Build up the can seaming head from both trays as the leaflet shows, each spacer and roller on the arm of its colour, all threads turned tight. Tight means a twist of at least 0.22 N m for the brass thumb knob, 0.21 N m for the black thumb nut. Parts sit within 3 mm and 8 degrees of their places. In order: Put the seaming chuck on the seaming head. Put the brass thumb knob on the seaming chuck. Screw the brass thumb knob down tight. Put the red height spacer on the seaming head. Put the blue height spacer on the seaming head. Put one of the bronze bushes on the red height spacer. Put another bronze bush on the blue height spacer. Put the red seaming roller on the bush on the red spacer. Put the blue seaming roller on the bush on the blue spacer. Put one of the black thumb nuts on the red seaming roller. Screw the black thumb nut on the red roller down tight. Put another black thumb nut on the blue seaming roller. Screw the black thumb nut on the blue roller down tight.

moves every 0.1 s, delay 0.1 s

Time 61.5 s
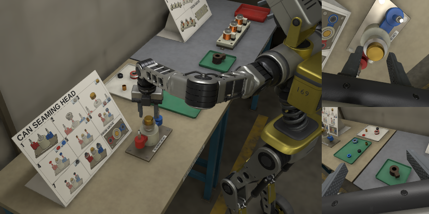C540 R613672623407534487483491598110e705706601 L483717495500600501599500489045e521648436

L493505539508490499500
L494509540511488500500
L494510540511487501500
L493510540511486501503e488573517
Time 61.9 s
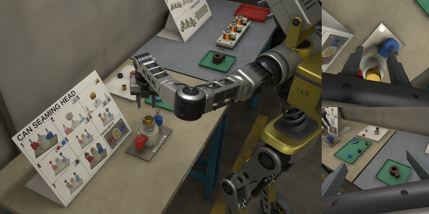C540 R613672623407534487483491598110e705705601 L480719511499599514600500505045e513670440

L491511539511485502500e493554520
L492509541511486503500
L493510540511487503500
L492510540511487504500
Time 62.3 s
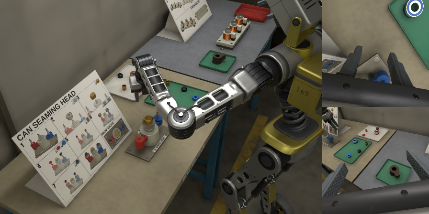C540 R613672623407534487483491598110e705705601 L477724529492595529597500526048e510690450

L491509539511487504500
L491509538511486505504
L491509538510486506500
L492509538510487506500
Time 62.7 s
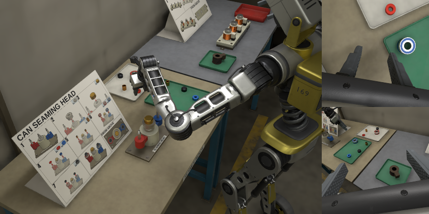C540 R613672623407534487483491598110e705706601 L473728545479589541589500546052e510700460

L491509538510487506500
L491509537509486507500
L490509537509486508500
L491509535508487508503
